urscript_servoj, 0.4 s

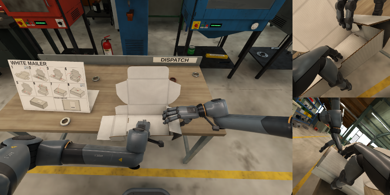R joints 49 71 -95 94 0 47 45, 448 -136 879, 1 51 -86, -1 86 51, 84, tips 17 -5 123, 28 94 125, 6 97 124, -17 98 121. L joints 35 40 -87 117 0 -77 95, 406 2 818, -2 -3 -100, -100 7 2, 82, tips 17 2 124, 28 -96 126, 6 -97 122, -17 -95 121. Torso joints 713. Base. Head 0 50. Camera 123 1 1464, 65 0 -76, 0 -100 0
servoj([0.8609, 1.2416, -1.6615, 1.6322, -0.0066, 0.8223, 0.7870]) # right
rq_move(31) # right
set_thumb([0.017, -0.005, 0.123]) # right
set_index([0.028, 0.094, 0.125]) # right
set_middle([0.006, 0.097, 0.124]) # right
set_ring([-0.017, 0.098, 0.121]) # right
servoj([0.6156, 0.6957, -1.5120, 2.0480, -0.0022, -1.3398, 1.6555]) # left
rq_move(38) # left
set_thumb([0.017, 0.002, 0.124]) # left
set_index([0.028, -0.096, 0.126]) # left
set_middle([0.006, -0.097, 0.122]) # left
set_ring([-0.017, -0.095, 0.121]) # left
set_torso([0.713])
set_base([0.000, 0.000, 0.0000])
set_head([0.0000, 0.8722])

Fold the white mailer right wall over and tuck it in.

servoj([0.8969, 1.2446, -1.6745, 1.6598, -0.0349, 0.7790, 0.8365]) # right
rq_move(77) # right
set_thumb([0.017, 0.007, 0.125]) # right
set_index([0.027, 0.085, 0.125]) # right
set_middle([0.006, 0.090, 0.125]) # right
set_ring([-0.017, 0.086, 0.121]) # right
servoj([0.6191, 0.6901, -1.5046, 2.0192, 0.0709, -1.3085, 1.6303]) # left
rq_move(59) # left
set_thumb([0.017, -0.002, 0.125]) # left
set_index([0.028, -0.098, 0.126]) # left
set_middle([0.006, -0.092, 0.125]) # left
set_ring([-0.017, -0.092, 0.121]) # left
set_torso([0.712])
set_base([0.000, 0.000, 0.0004])
